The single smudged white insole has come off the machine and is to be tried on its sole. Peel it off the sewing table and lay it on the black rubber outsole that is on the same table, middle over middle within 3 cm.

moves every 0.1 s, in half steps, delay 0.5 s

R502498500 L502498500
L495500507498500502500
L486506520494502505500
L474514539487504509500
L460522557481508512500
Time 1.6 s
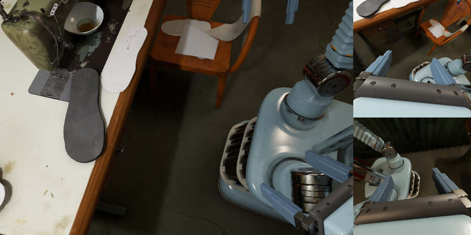C566 R557613365498568427401507510094e634595398 L548607273461566564585500553094e641605251

L448528572478508517500
L441532583474510519500
L437534589472510521500
L436536592472510521500
L434536592472510521500
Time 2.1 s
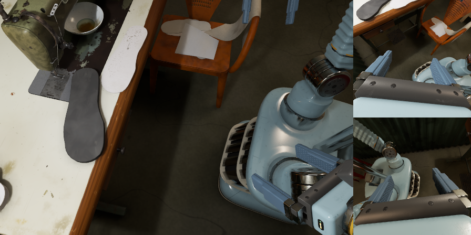C566 R557613365498568427401507510094e634595398 L544610280459569559586508550094e639604252

L434534592472512521500
L434534592470512521500
L434534592472510521500
L436532592472510521500
L434532594472512523500
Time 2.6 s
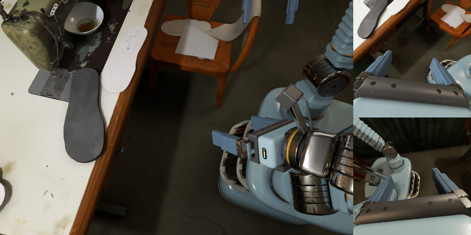C566 R557613365498568427401507510094e634595398 L528619302452574546587533538094e631599257

L434532594472512523500
L434532592472510521500
L432530592472510521500
L432530592472512523500
L433534588474512521500
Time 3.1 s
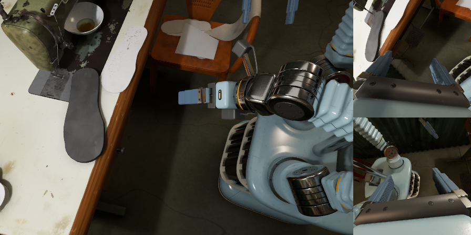C566 R557613365498568427401507510094e634595398 L511629325442575532582555518094e613592266

L429540584476510519500
L427546568481508514500
L425552552487506511500e444530581
L429552532
L432554520
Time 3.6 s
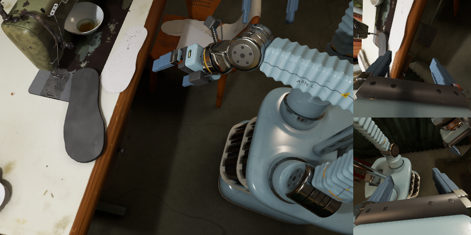C566 R557613365498568427401507510094e634595398 L494637348432570520571570495094e600592290

L443546512
L458534507
L476516503
hold
hold
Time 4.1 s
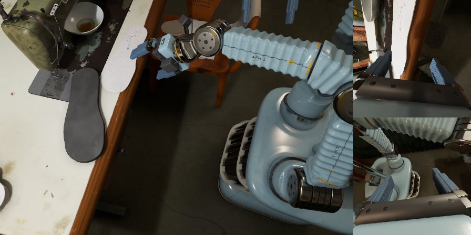C566 R557613365498568427401507510094e634596398 L477650360428567516566574485094e587599309

L502498500
hold
hold
L500500496
L499502494
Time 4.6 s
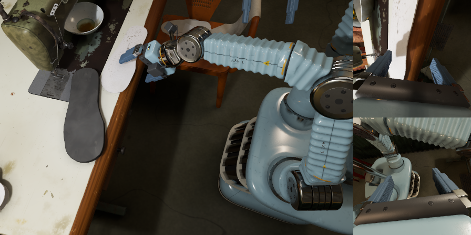C566 R557613365498568426401507510094e634596398 L471655361427567516565574486094e582602312

L497504494
L498504496
L498506496
L497506494
L496504496
L494504499
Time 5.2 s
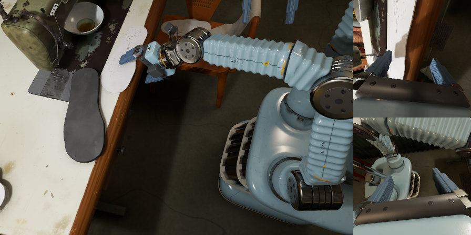C566 R557613365498568426401507510094e634596398 L470656361427567516565574486094e581602313

L492504501
L500498498500500500500
L504498498
hold
hold
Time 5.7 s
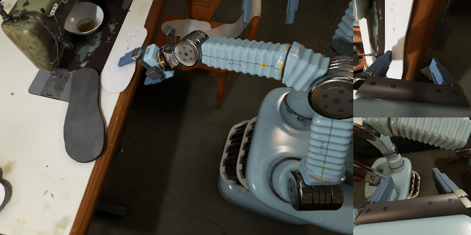C566 R557613365498568426401507510094e634596398 L469658361427567517565575486094e580602313

L502498498
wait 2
L506500495
L511500495
L517500494
L519500494498500498500
L519500494
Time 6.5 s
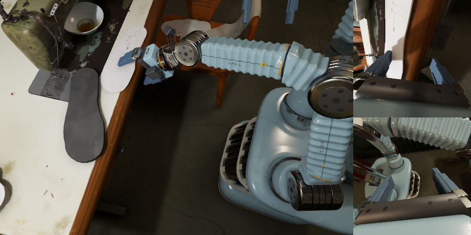C566 R557613365498568426401507510094e634596398 L469658361427566517565575486094e581602313

L519500494
L514494496500500502500
L502486498503500510500
L496476500504500516500
L496466500504500522460
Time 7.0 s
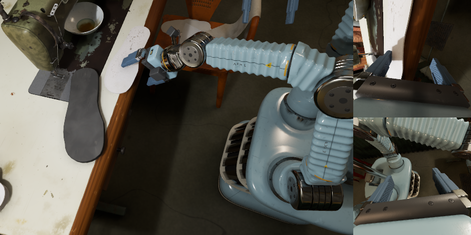C566 R557613365498568426401507510094e634596398 L473658360427566516565575485094e584601313

L498464498505500524460
L500466498506500521460
L500474498504500518460
L500482498503500512460
L498488500501500508460
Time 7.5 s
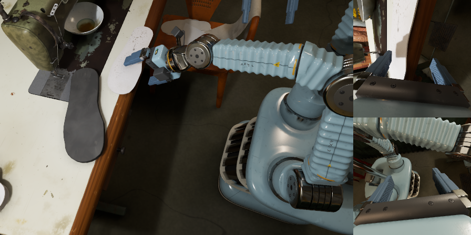C566 R557613365498568426401507510094e634596398 L473654360421559517557581487094e589601314

L498494498500500504463
L500496498
hold
hold
hold
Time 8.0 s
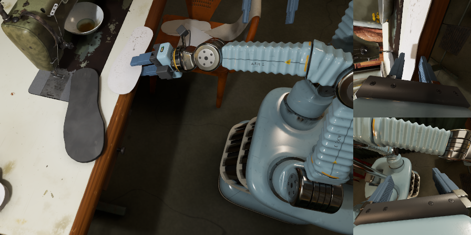C566 R557613365498568426401507510094e634596398 L473649360414547519546588489022e595603318

hold
L500482496502500504507
L499462494503500510500
L497436490506500517500
L494418483507498523500
L492408461507494525500
L489414437505488524500
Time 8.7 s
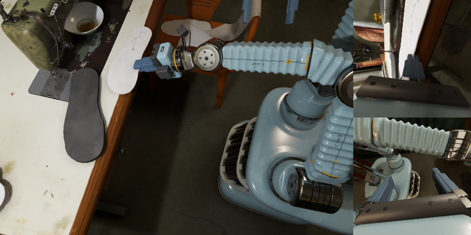C566 R557613365498568426401507510094e634596398 L473648359413546519545589489003e596603318

L488440409504480516500
L488464389501474508500
L477484380500470502500
L463490383500466502500
L437498400500464500500e444522536
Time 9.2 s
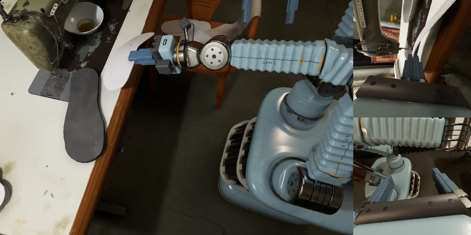C566 R557613365498568426401507510094e634596398 L471630352406530518529595495003e602603318

L419502422500466500500
L417520441501472494500
L435542461503482490500
L459554476502492486500
L477558488502498484500
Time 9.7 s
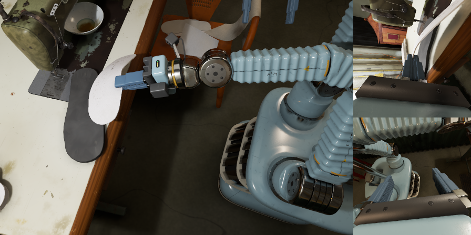C566 R557613365498568426401507510094e634596398 L463626326404527494527596502003e599605322

L491550495503500488500
L498536498
L502516498
hold
L502498498
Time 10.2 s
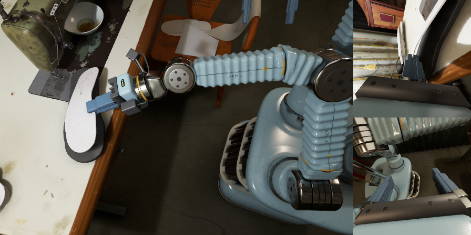C566 R557613365498568427401507510094e634595398 L448636317409535480535594507003e582609325

hold
hold
hold
hold
L502494498
hold
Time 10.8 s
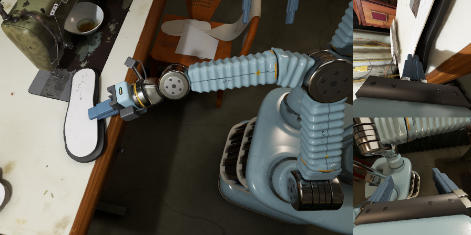C566 R557613365498568426401507510094e634595398 L448641316409538481537593508003e580610325

hold
hold
L500496498500500500511
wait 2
L502498498
hold
L508498499501500494500
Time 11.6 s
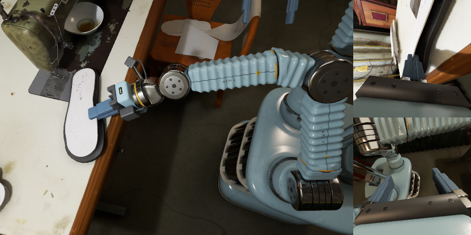C566 R557613365498568426401507510094e634595398 L448641316409538481537593508005e580610325

L516496502503500488500
L525496503506500481500
L531494505506500477500
L537488506506500477500
L541478504504500481500
L540462502503500490500
L540448498502500496540
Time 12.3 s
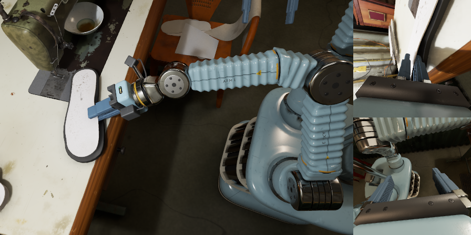C566 R557613365498568426401507510094e634595398 L450641317412543481542590509014e581607321

L538438496500500498540e527482475
L536436496500500500540e523484475
L528444497500498500540
L520456498500498500540
L510474497500500500535
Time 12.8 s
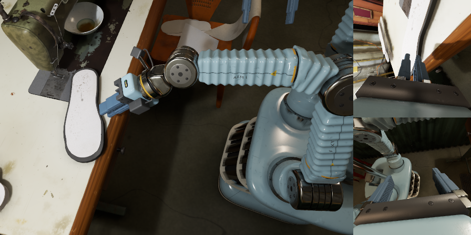C566 R557613365498568426401507510094e634595398 L459636318419556483555583512014e586601313

hold
hold
hold
hold
hold
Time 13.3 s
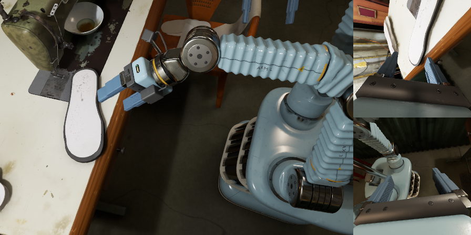C566 R557613365498568426401507510094e634596398 L466623318419556483555583512081e591599309

hold
hold
hold
hold
hold
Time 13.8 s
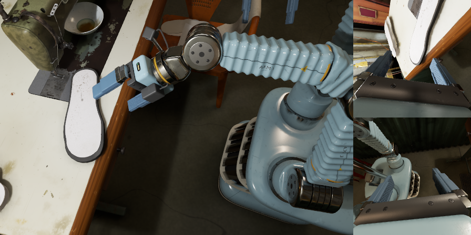C566 R557613365498568426401507510094e634596398 L466623317419556483555583512094e591598309

hold
hold
hold
hold
hold
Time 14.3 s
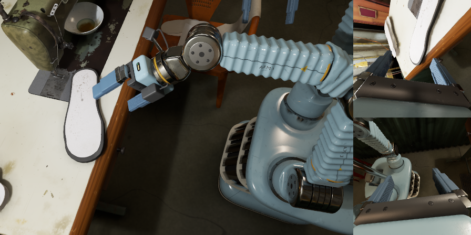C566 R557613365498568426401507510094e634596398 L466623317419556483555583512094e591598309

done
